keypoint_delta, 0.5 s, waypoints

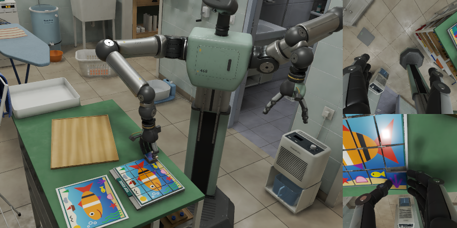R -28 946 1233, 10 99 4, -54 2 84, 32, tips 0 -26 145, 23 24 147, 0 24 147, -23 24 147. L 493 621 1106, 0 100 0, -98 0 20, 126, tips 0 76 145, 23 -74 147, 0 -74 147, -23 -74 147. Base. Camera 1003, 4 51 86, 100 -7 0

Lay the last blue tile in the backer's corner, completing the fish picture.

R501512502492501511507500487t500515495i500492498m500492498r500493498 L500500500 B500500500
